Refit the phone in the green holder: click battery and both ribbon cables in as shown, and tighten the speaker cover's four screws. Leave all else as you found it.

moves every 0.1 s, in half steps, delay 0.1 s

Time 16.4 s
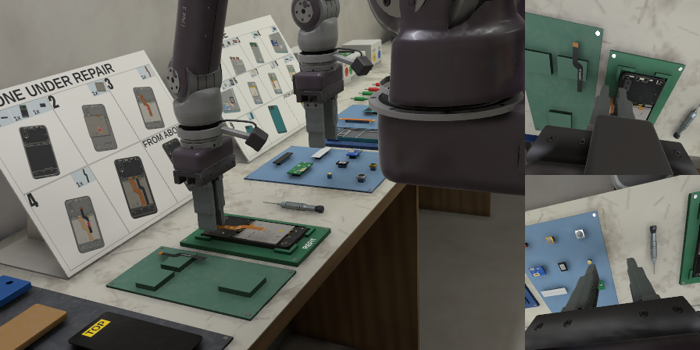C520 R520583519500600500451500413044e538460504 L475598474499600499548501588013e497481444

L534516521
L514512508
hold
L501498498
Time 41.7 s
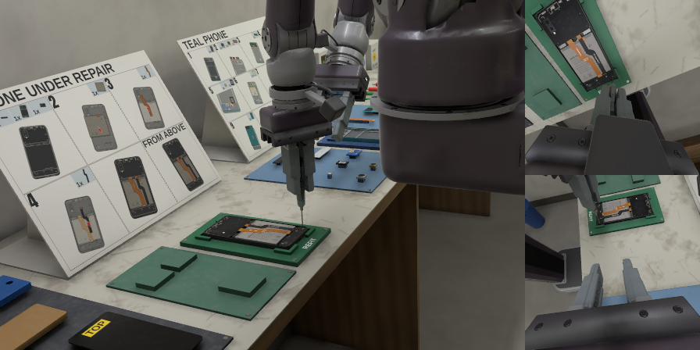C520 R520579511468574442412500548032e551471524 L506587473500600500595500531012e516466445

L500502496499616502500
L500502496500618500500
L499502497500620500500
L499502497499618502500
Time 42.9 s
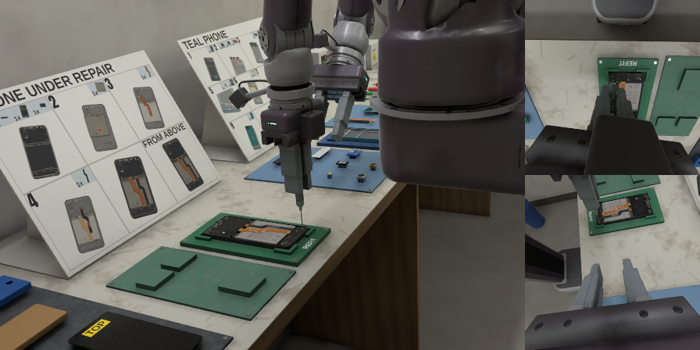C520 R520579511468574442412500548032e551471524 L505587474501600500431500427012e515467445

L502502496500504500500
hold
hold
L501498498
L501494498500492500500
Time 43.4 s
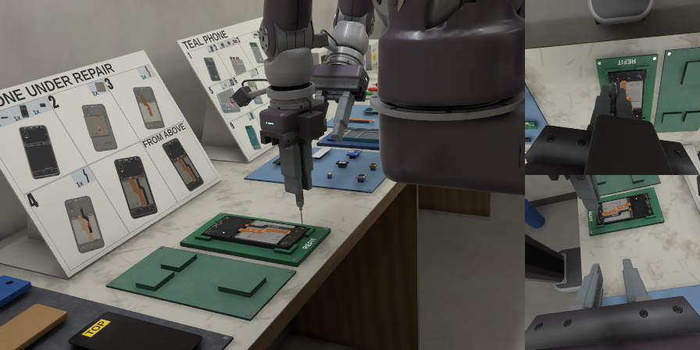C520 R520579511468574442412500548032e551471524 L505587474500600500430500429012e516467445

L501494498500454500500
L502496496500414500500
L502498496500396500500
L502498496500392500500
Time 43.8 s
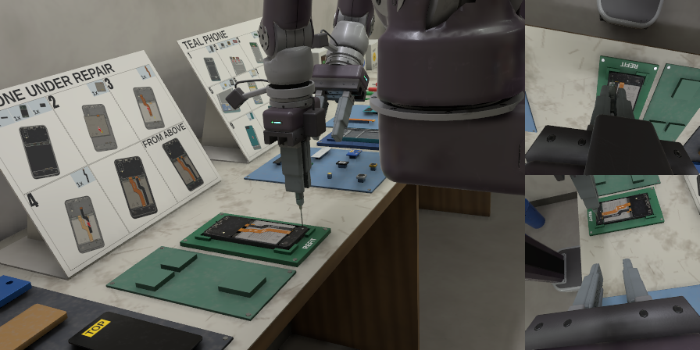C520 R520579511468574442412500548032e551471524 L505587473501600500468500405012e516466444

L502498496500392500500
L502498496500392500500
L502498496500394500500
L502498496500392500500
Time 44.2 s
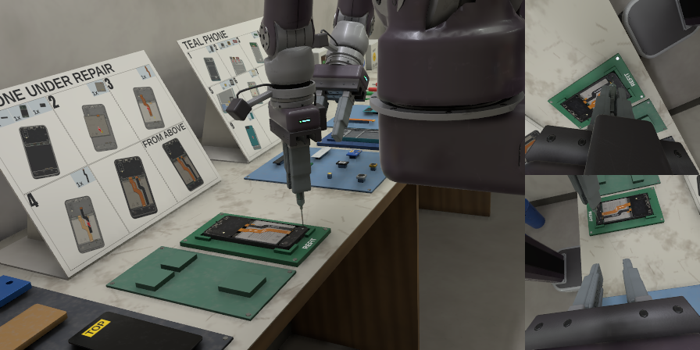C520 R520579511468574442412500548032e551471524 L506587473500600500539500408012e516466444

L502500496500392500500
L502500496500394500500
L502498496500394500500
L503498499500392500500
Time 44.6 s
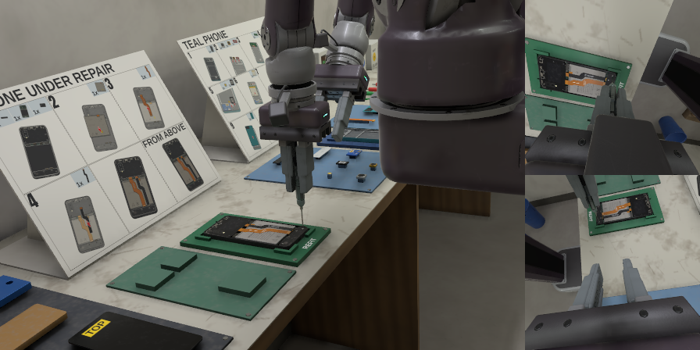C520 R520579511468574442412500548032e551471524 L506587473500600500597500476012e516466444

L503498499500390500500
L501498498502392501500
L501498498503394499500
L503498499501392498500
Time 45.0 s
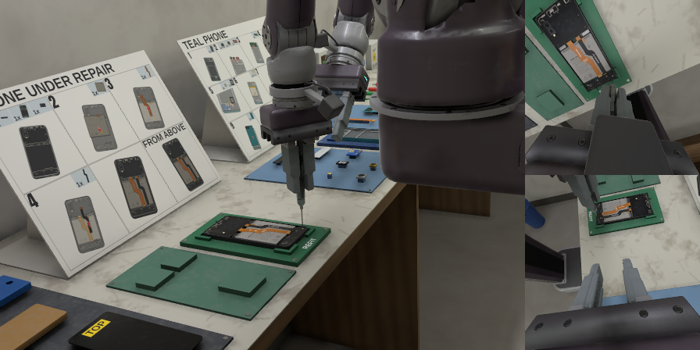C520 R520579511468574442412500548032e551471524 L506587473500600500583500556012e516466444

L503498499500390500500
L501500498500392500500
L501500498500392500500
L501498498500392500500
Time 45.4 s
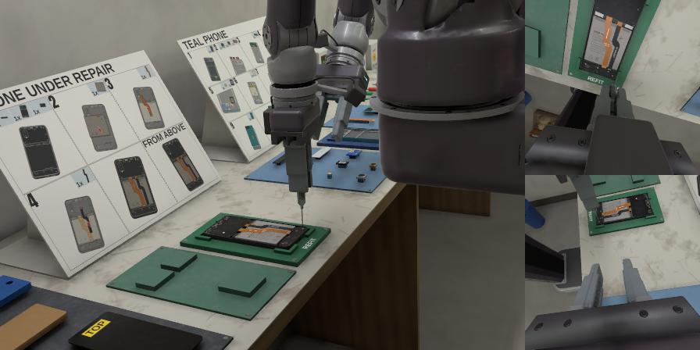C520 R520579511468574442412500548032e551471524 L506587473500600499515500599012e516466445

L501498498502392501500
L501498498502392501500
L499498497500392500500
L498498499500392500500
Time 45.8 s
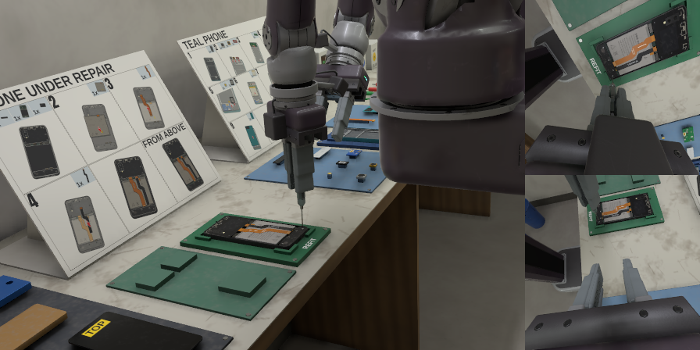C520 R520579511468574442412500548032e551471524 L506587474500600500445500584012e517466444

Re501500498 L499498497502392501500e497498507
L501498498502398501500
L501500498502440501500
L501502498500480500500
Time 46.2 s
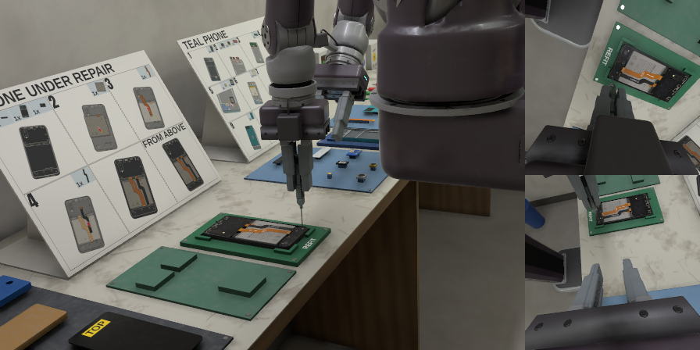C520 R520579511468575442412500548032e551471524 L506587474500600500402500517012e516466445

L501502498
L499504497
hold
hold
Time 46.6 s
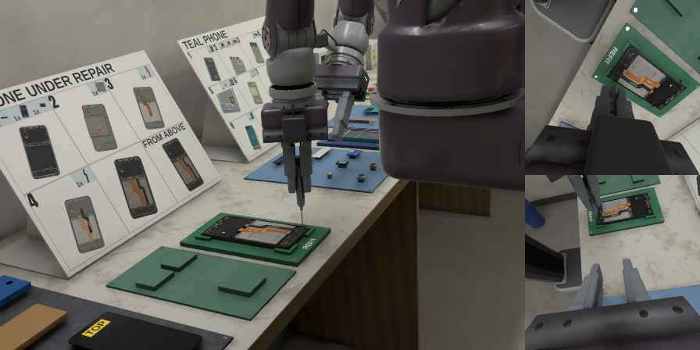C520 R520579511468575442412500548032e551471524 L506587474500600500400500509012e516467446

L502502496500500500500
hold
hold
hold
